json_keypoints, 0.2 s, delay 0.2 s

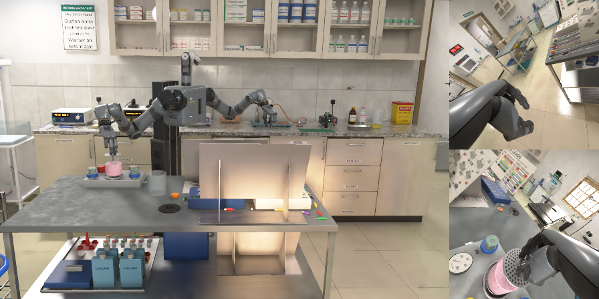R 7 -644 177, 2 0 -100, 82 -58 1, 13, tips 16 35 123, 25 66 125, 6 62 124, -14 42 56. L 520 286 221, 1 0 -100, -95 30 -1, 12, tips 17 -27 123, 25 -66 125, 6 -44 75, -13 -40 67. Base. Camera 1360 -2064 656, -43 87 -24, 89 45 2
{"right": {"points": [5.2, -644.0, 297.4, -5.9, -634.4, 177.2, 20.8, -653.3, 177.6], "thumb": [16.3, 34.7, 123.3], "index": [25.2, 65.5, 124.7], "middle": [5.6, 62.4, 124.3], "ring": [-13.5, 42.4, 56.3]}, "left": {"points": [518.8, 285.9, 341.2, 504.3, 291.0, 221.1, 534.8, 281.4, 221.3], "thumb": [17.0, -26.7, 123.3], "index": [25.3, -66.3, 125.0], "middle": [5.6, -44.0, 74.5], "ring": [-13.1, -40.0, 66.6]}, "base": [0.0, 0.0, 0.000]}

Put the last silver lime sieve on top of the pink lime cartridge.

{"right": {"points": [5.5, -644.4, 266.8, -0.6, -638.4, 146.7, 16.0, -650.1, 147.0], "thumb": [17.0, 43.9, 120.5], "index": [25.2, 61.5, 123.7], "middle": [5.6, 58.2, 122.5], "ring": [-13.4, 42.3, 56.5]}, "left": {"points": [519.1, 285.7, 341.7, 504.5, 290.9, 221.6, 535.2, 281.2, 221.7], "thumb": [17.1, -26.5, 123.3], "index": [25.5, -66.3, 125.0], "middle": [5.6, -43.8, 74.1], "ring": [-13.3, -40.0, 66.0]}, "base": [-0.3, 0.0, 0.000]}
